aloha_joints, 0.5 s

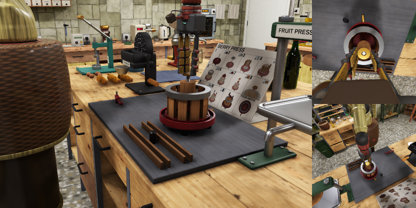R joints 33 25 30 88 -1 38 -32, 526 -317 1051, -2 0 -100, 0 -100 0, 37. Torso joints 404. Base. Camera -98 -1048 1234, 53 79 -31, 83 -56 0
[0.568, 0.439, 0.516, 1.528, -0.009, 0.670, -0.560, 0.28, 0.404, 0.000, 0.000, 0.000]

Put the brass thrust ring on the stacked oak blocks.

[0.568, 0.457, 0.526, 1.520, -0.010, 0.648, -0.560, 0.21, 0.404, 0.000, 0.000, 0.000]
